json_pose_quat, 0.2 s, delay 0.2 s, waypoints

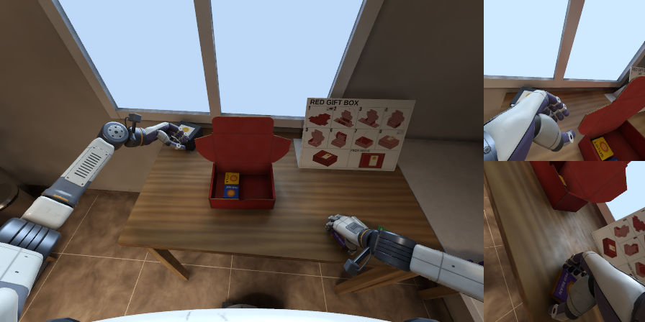R 359 -330 22, 3 -18 -98, 90 44 -6, 75, tips 15 2 124, 21 91 125, 4 92 125, -12 92 122, -27 91 109. L 654 216 188, -6 -76 -64, -100 8 0, 28, tips 15 -25 125, 21 -69 125, 4 -68 125, -12 -69 122, -28 -71 109. Base. Head 0 50. Camera 127 0 709, 64 0 -77, 0 -100 0
{"right": {"position": [0.359, -0.330, 0.022], "rotation": [0.060, 0.523, 0.847, -0.071], "gripper": 0.075, "thumb": [0.015, 0.002, 0.124], "index": [0.021, 0.091, 0.125], "middle": [0.004, 0.092, 0.125], "ring": [-0.012, 0.092, 0.122], "little": [-0.027, 0.091, 0.109]}, "left": {"position": [0.654, 0.216, 0.188], "rotation": [0.311, 0.616, -0.665, 0.286], "gripper": 0.028, "thumb": [0.015, -0.025, 0.125], "index": [0.021, -0.069, 0.125], "middle": [0.004, -0.068, 0.125], "ring": [-0.012, -0.069, 0.122], "little": [-0.028, -0.071, 0.109]}, "base": [0.000, 0.000, 0.000], "head": [0.000, 0.872]}

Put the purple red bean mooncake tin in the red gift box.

{"right": {"position": [0.359, -0.331, 0.021], "rotation": [0.061, 0.519, 0.850, -0.067], "gripper": 0.065, "thumb": [0.015, 0.007, 0.124], "index": [0.021, 0.086, 0.125], "middle": [0.004, 0.087, 0.125], "ring": [-0.012, 0.088, 0.122], "little": [-0.027, 0.086, 0.110]}, "left": {"position": [0.653, 0.216, 0.188], "gripper": 0.029, "thumb": [0.015, -0.025, 0.124], "little": [-0.028, -0.072, 0.109]}}
